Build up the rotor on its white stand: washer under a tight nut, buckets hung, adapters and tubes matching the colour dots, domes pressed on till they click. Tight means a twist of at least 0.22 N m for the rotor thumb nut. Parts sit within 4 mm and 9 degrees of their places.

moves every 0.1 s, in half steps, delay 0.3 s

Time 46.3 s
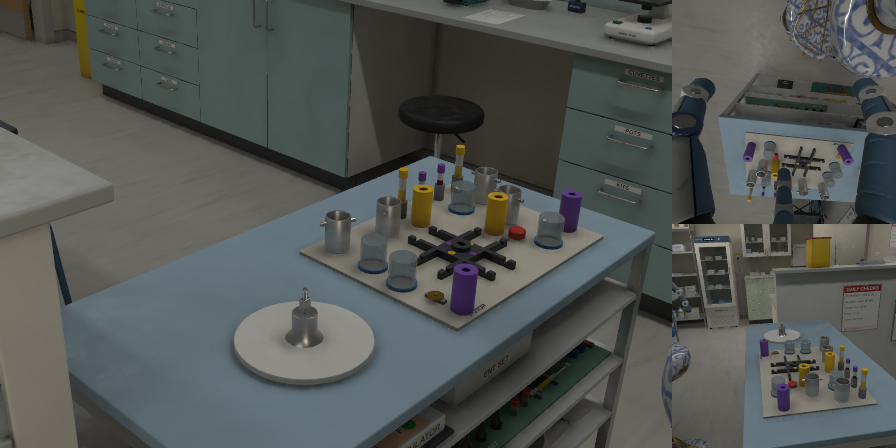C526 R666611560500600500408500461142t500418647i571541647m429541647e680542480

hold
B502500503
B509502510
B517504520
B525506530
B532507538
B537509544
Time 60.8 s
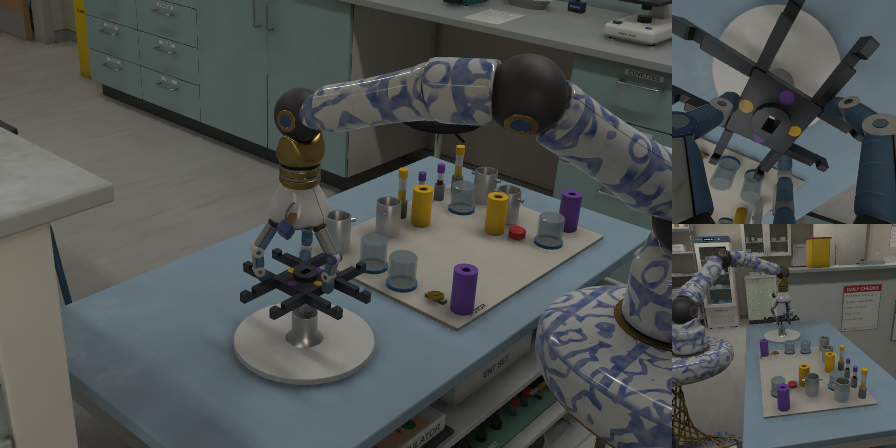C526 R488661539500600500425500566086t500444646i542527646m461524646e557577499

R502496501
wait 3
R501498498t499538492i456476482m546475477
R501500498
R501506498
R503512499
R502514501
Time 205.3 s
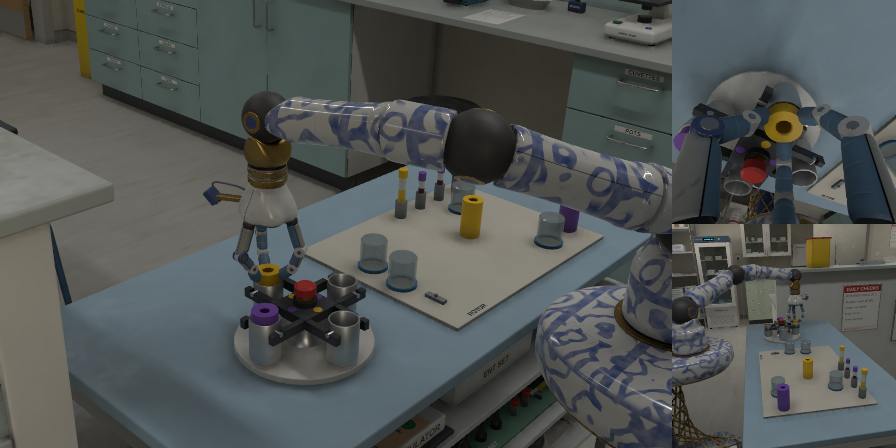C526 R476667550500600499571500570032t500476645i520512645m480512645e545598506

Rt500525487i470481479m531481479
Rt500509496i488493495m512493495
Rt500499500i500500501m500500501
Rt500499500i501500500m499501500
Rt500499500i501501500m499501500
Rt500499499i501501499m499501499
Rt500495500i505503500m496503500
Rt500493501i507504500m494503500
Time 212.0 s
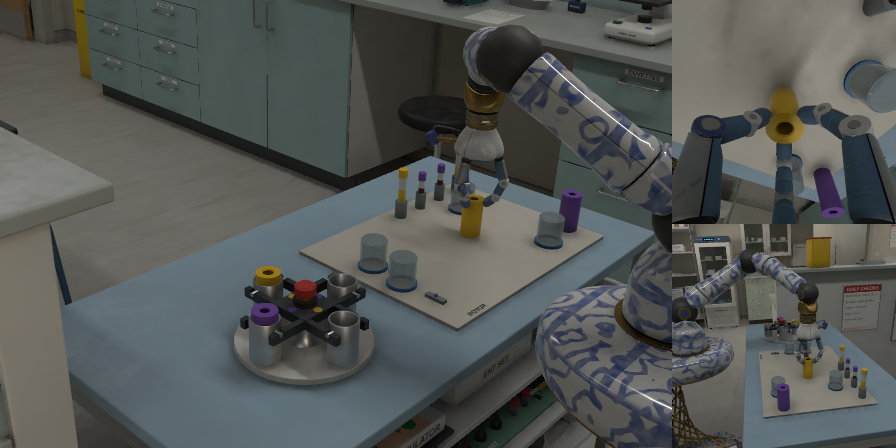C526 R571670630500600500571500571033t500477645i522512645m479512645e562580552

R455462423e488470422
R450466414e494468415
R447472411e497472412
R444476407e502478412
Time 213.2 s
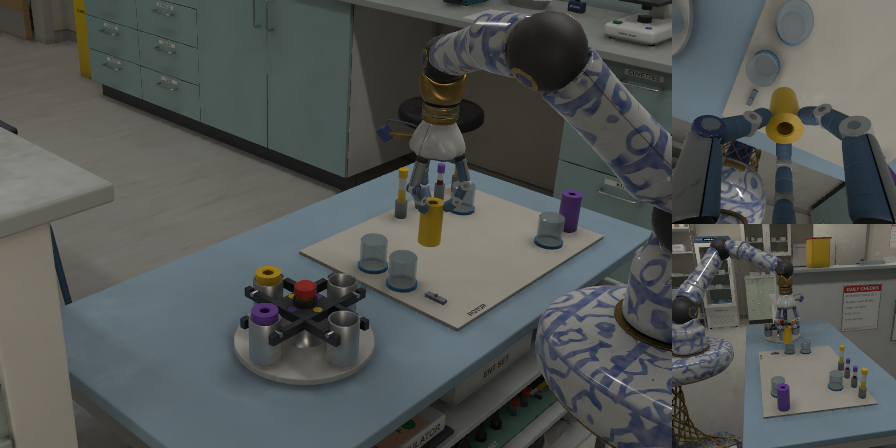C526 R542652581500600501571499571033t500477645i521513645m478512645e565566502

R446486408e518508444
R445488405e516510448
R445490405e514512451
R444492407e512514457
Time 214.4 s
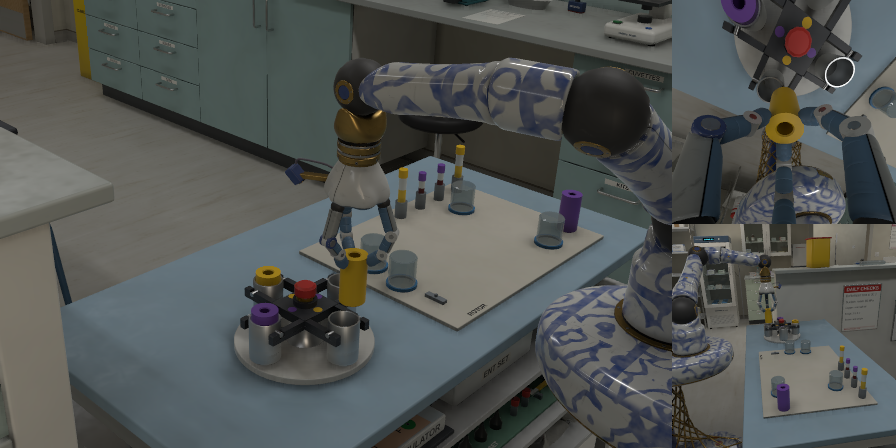C526 R506647523500600502571499570033t500477645i521513645m478512645e572575473

hold
hold
R502506501498500499500
R502516501499500497500
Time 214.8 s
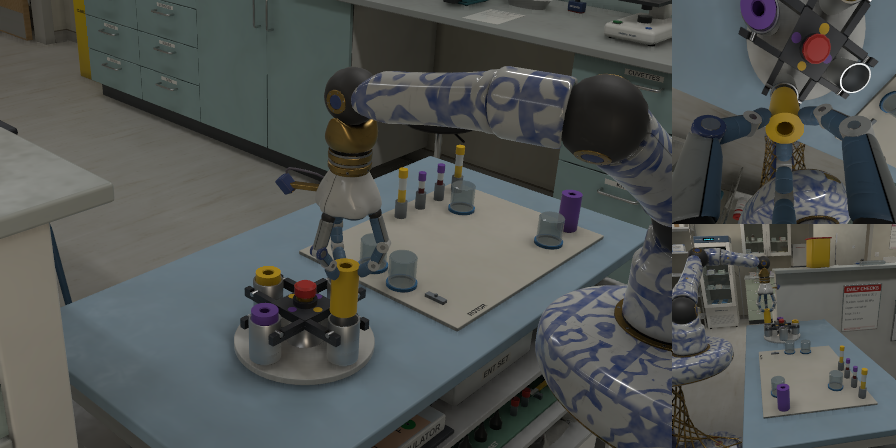C526 R505648521500600501571499570033t500477645i522512645m479512645e571576472

R502532501
R500544500
R500546500i459480468
R502546501
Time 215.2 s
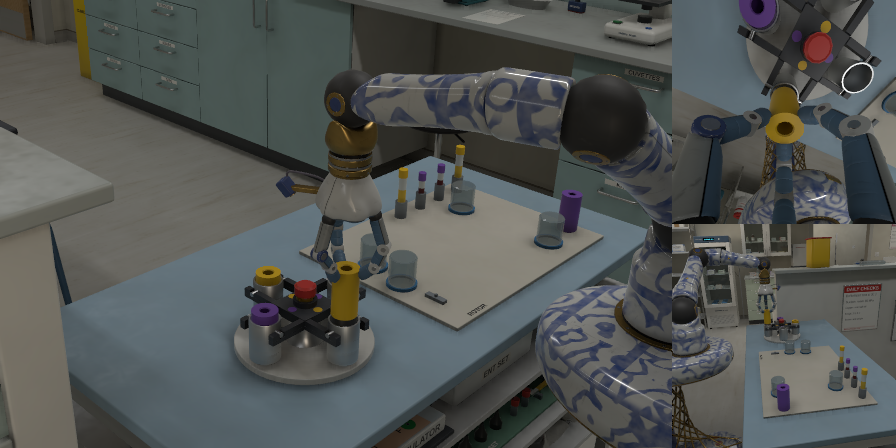C526 R505651521501600501571499570033t500477645i522512645m479512645e570577472

R502548501e488524492
R500546500e486526491
R500534500
R500518500
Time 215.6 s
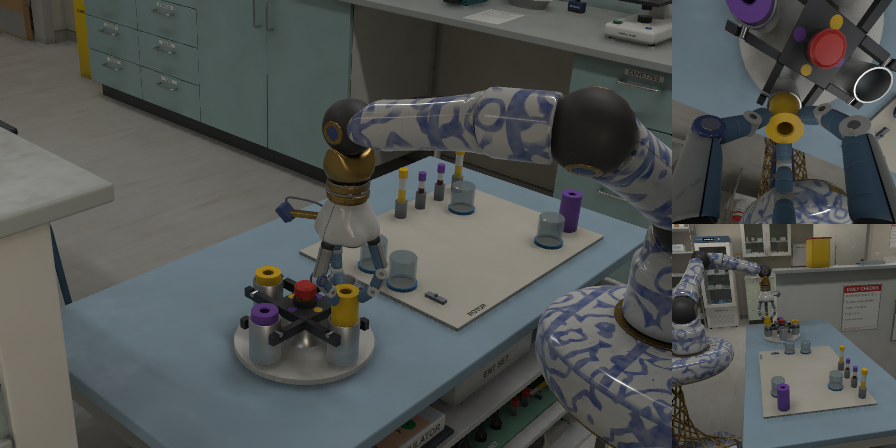C526 R505662521501600501571499570033t500477645i521513645m479512645e568581471

hold
hold
Rt500517493i477487488m523487488
R500500500t500499500i499500500m501500500
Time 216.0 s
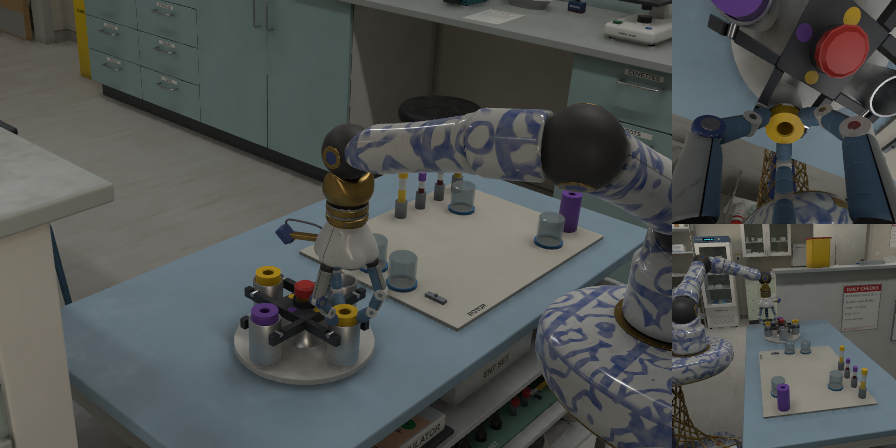C526 R505668521501600501571499570033t500477645i521513645m479512645e566583470

Ri501500500m499500500
Rt500499500i500501500m499500500
Rt500499500i500501500m499500500
Rt500498500i501501500m499501500
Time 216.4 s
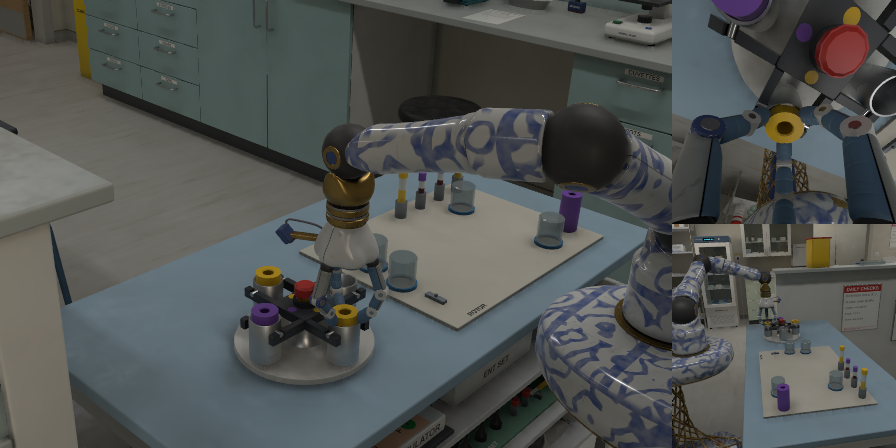C526 R505668521501600501571499570037t500475645i523514646m477513646e566583471

Rt500494500i505503500m496503500
Rt500493500i506503500m495503500
Rt500495501
Ri502501501m498501501
Rt500499501
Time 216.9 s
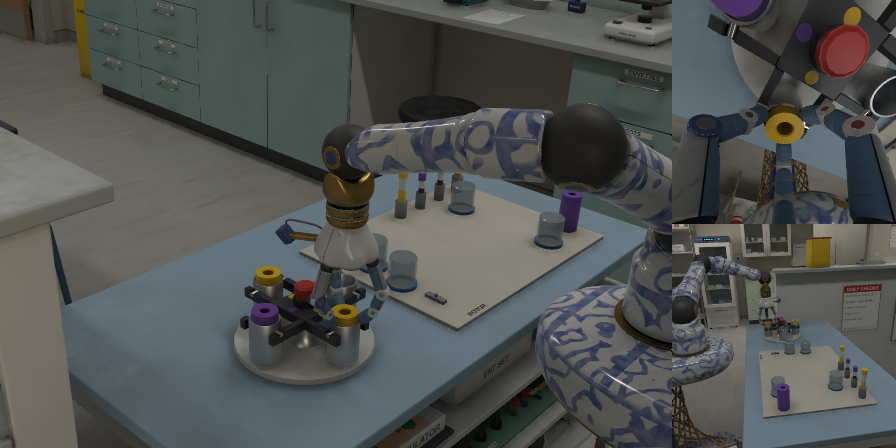C526 R505668521501600501571499570044t500470646i526516646m474515646e566583471

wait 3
R502486501
R506472505t500499500i501500500m499501500
R524464525
R543460545
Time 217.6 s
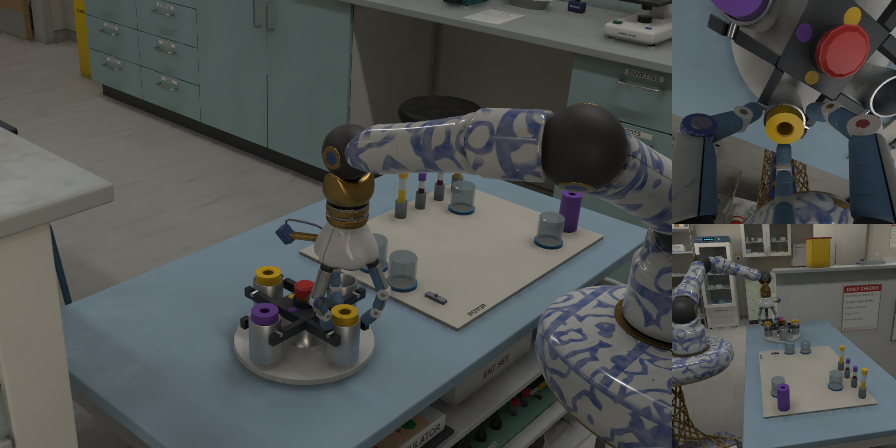C526 R505668521501600501571499570051t500466647i529517647m471517647e567583471

R561468562t500499500e516464518
R571476574e514466522
R575484580e511468527
R577488581e507470532
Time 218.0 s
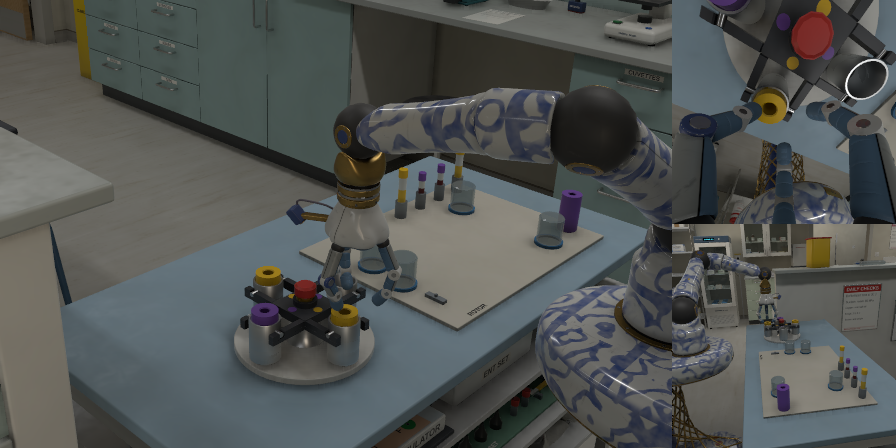C526 R512660528500600500571499570053t500465647i530517647m470517647e570576473

R579492582e503472535
R579494582e501474540
R579498582e498478546
R579498582e497480549
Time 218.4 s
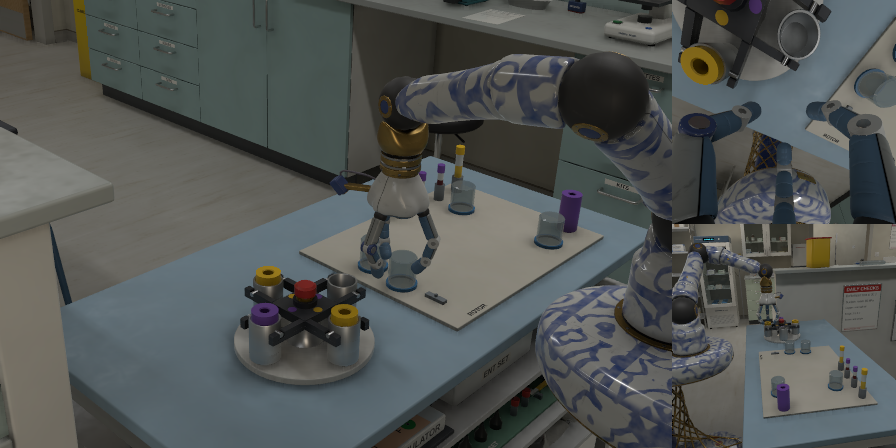C526 R529656545500600500571500570054t500465647i530517647m470518647e572568481

R577498581e494482555
R577500581e492482558
R577502581e492486563
R580502580e494488568
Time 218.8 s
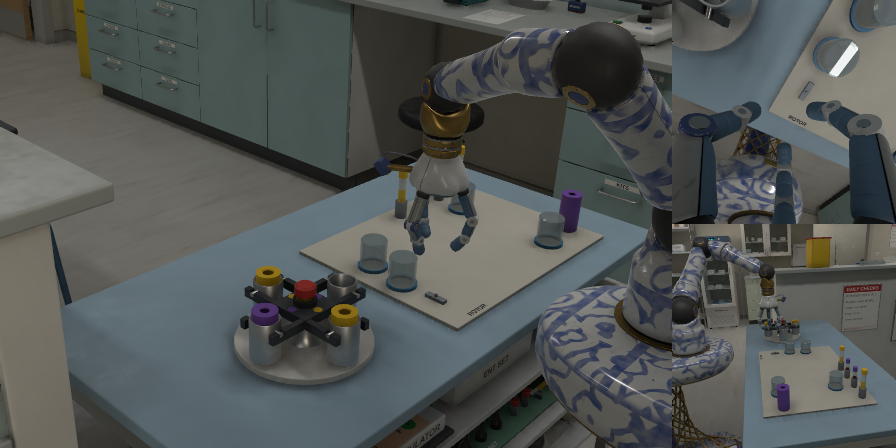C526 R546656562500600500571500571054t500465647i530517647m470518647e572563492

R580502580500500500500e494490573
R577504581
R577506581
R577504581
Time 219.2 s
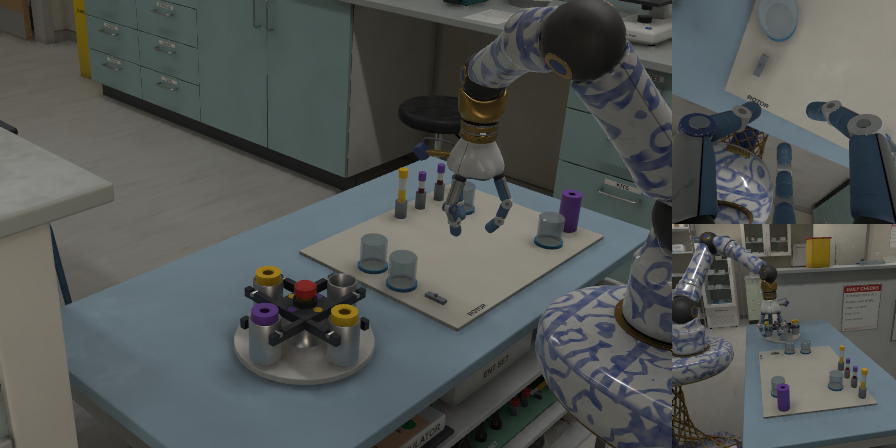C526 R564656579500600499571500571054t500465647i530517647m470518647e571560507

R578504579
R578506579e503512583
R576508578e503518583
R576508578e511520585
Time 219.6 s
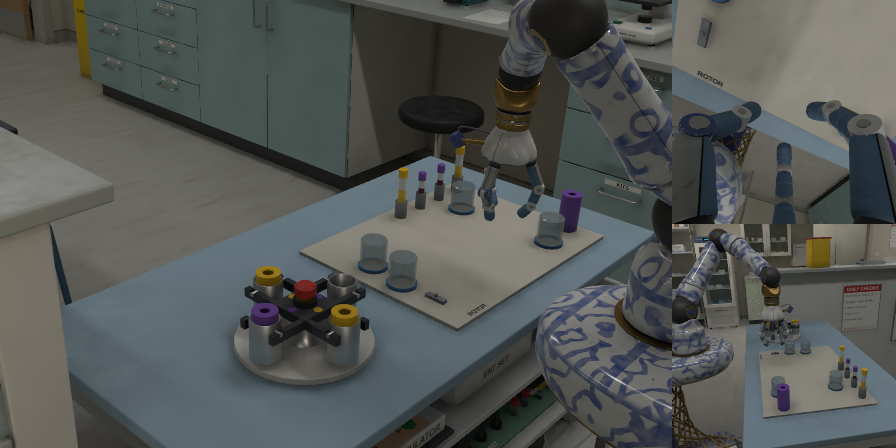C526 R581658597500600499571501571054t500465647i530517647m470518647e572559526

R578508579e519522586
R578508579e523526586
R578510579e526528585
R574512577e531532583
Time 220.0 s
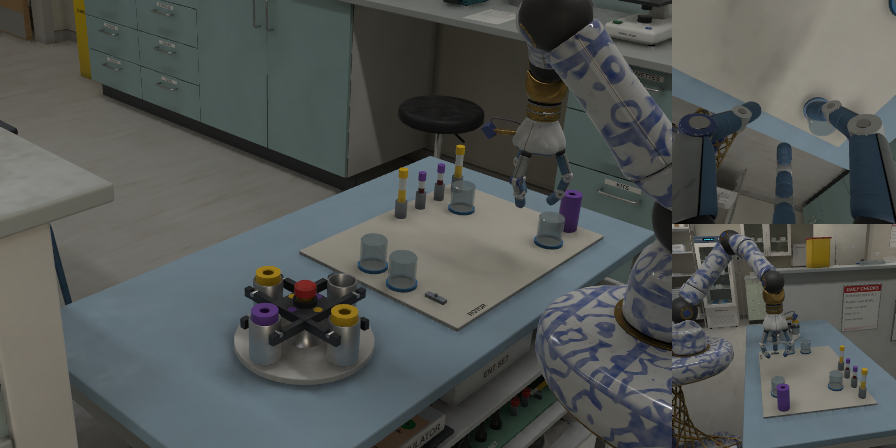C526 R598659614500600499571501571054t500465647i530517647m470518647e574564546

R567512569e532532573
R557510558
R538510540
R522508524
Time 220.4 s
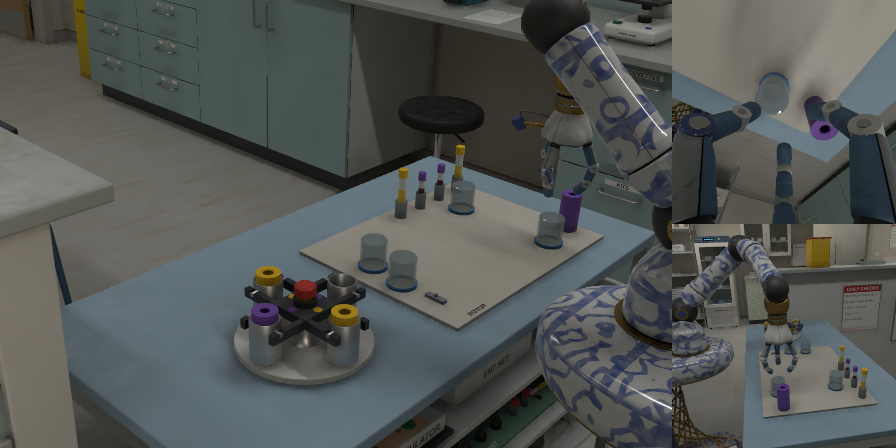C526 R615662630500600498571501571054t500465647i530517647m470518647e581571565

R508504511
R503500504
hold
hold
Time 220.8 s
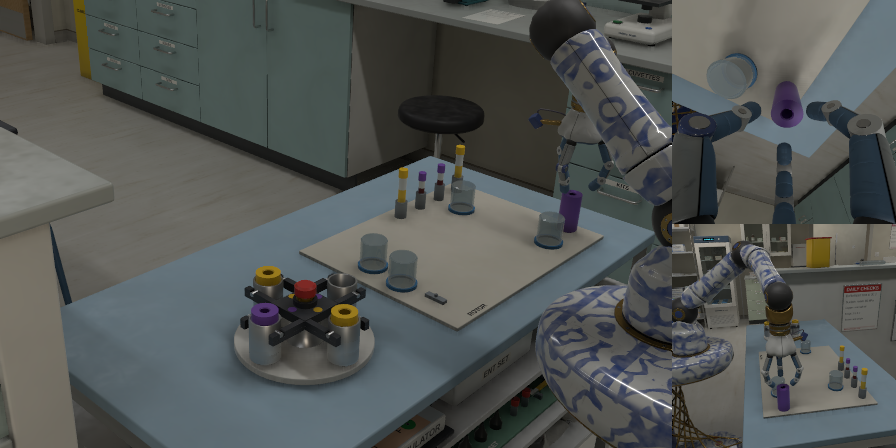C526 R622664638500600499571501571054t500465647i530517647m470518647e585574571

hold
hold
R498500499
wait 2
R500498500
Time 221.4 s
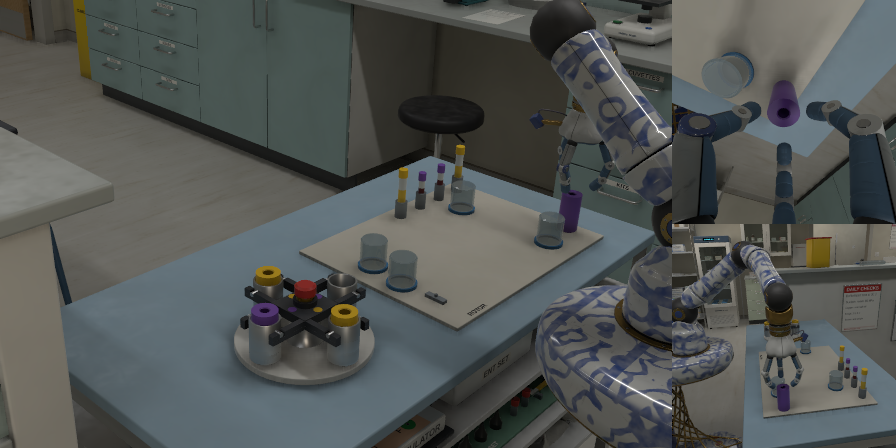C526 R623664638500600500571500571054t500465647i530517647m470518647e585574571

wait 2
R499508502
R497518501
R497522501
R500524500
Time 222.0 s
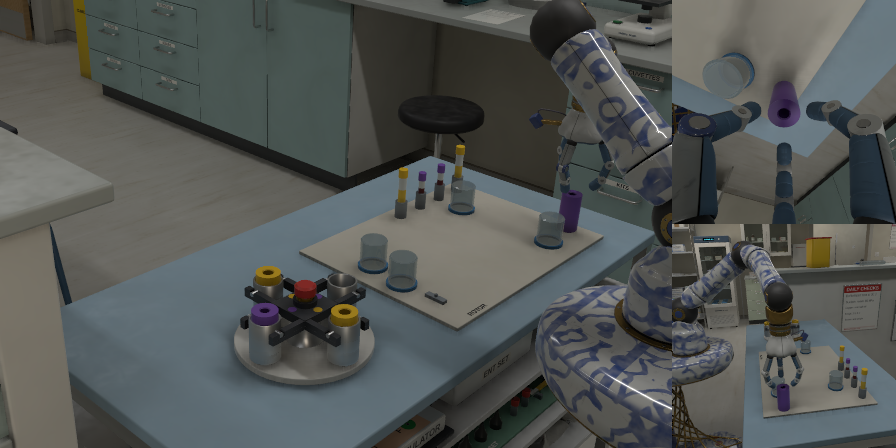C526 R622664638500600500571500571054t500465647i530517647m470518647e585575571

R500520500
R500512500
R501506498
hold
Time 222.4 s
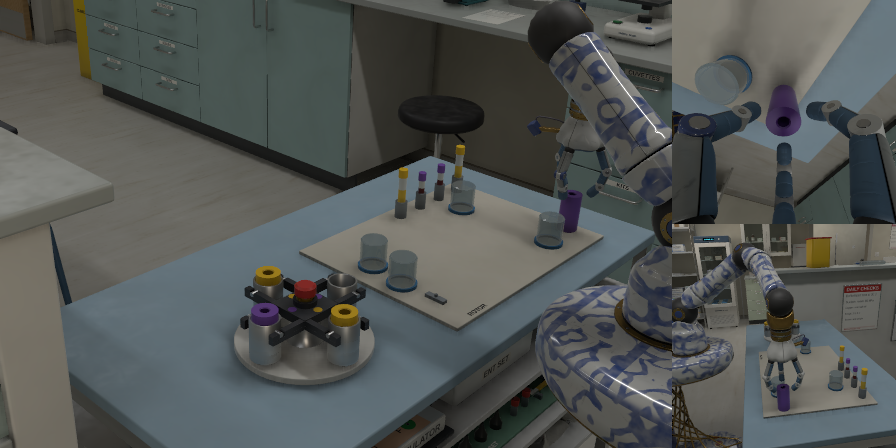C526 R622669639500600499571500570054t500465647i530517647m470518647e584576572

hold
Rt500503500i497498500m503498500
Rt500509500i492495500m508495500
Rt500512500i490494500m510494500
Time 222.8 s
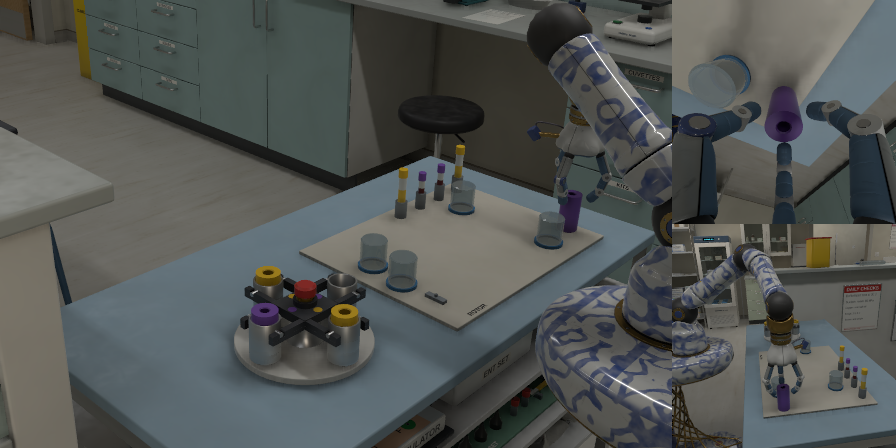C526 R622670638500600500571500571054t500465647i530517647m470518647e584577573

Rt500505499i494496498m506496498
Rt500516494i479488490m520488490
Rt500528485i466480476m534480476
Rt500535479i459477467m541477467
Rm540478468
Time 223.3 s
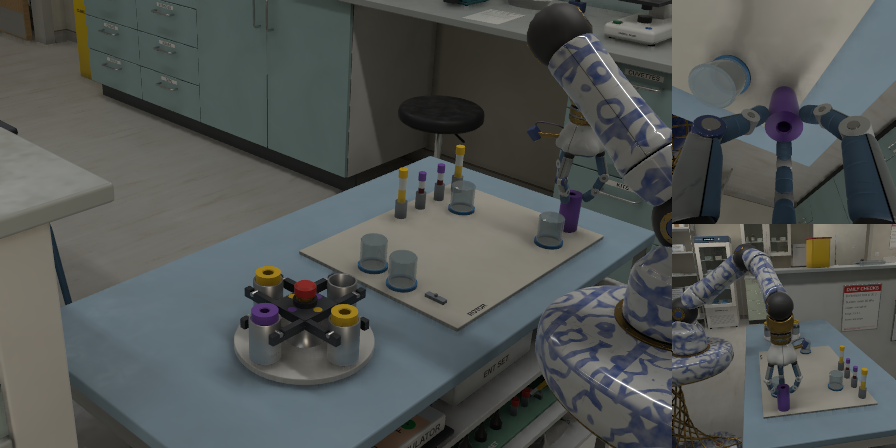C526 R622670638500600500571500571036t500474647i522513647m478513646e584577573

hold
Ri461477468
hold
R500496500
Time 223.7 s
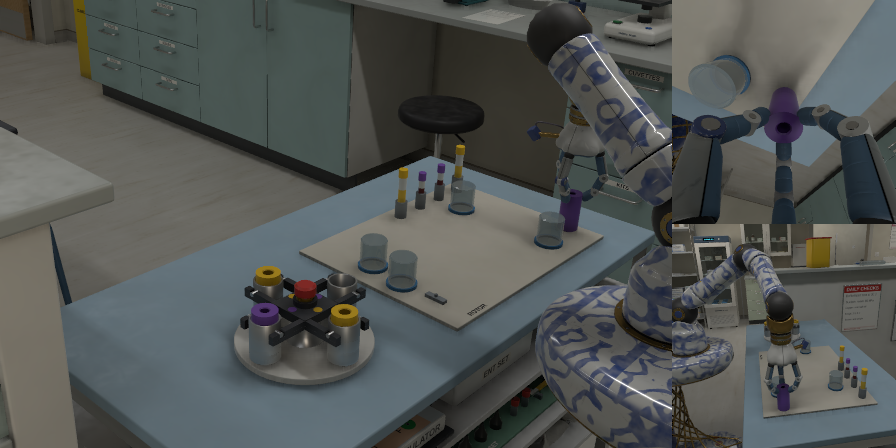C526 R622670638500600500571500571032t500476645i520512646m479512645e584577573

R500484500
R496468498
R485444489e492478474
R473426478
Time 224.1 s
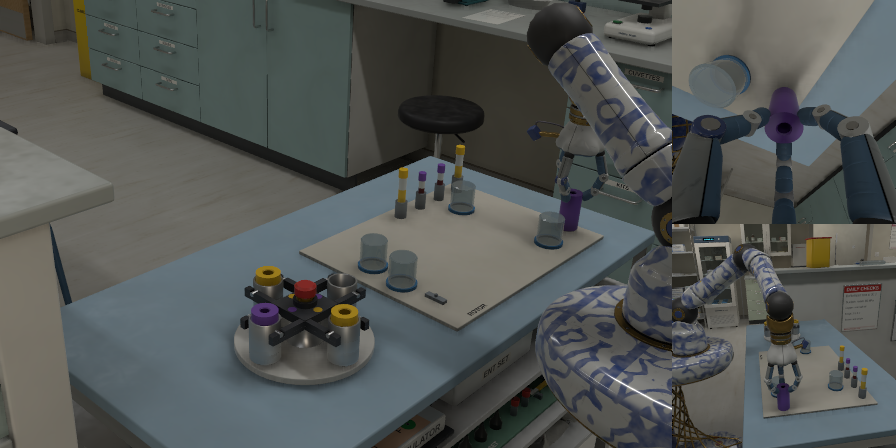C526 R622669639500600500571500570032t500476645i520512646m479512645e584576572

R452428462
R434438447
R423450439e470464419
R417462436e470472419
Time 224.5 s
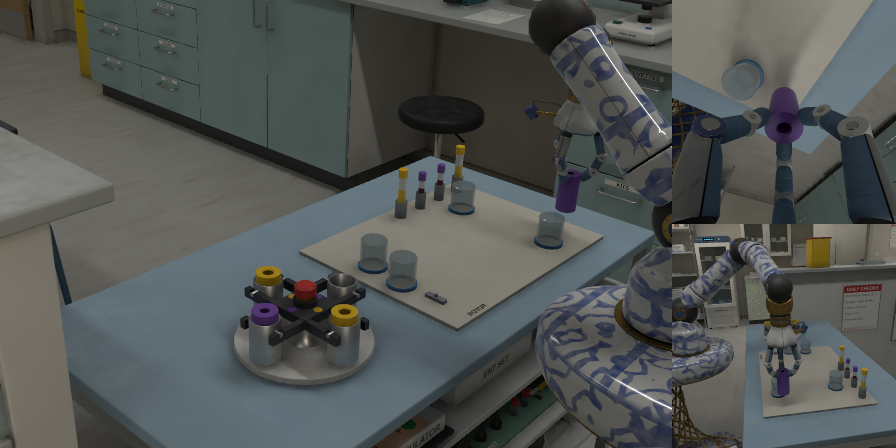C526 R616655634500600500571500571032t500476645i520512646m479512645e582569563

R414472435e477476418
R414476433e481480418
R413480432e482484421
R413486432e485490424
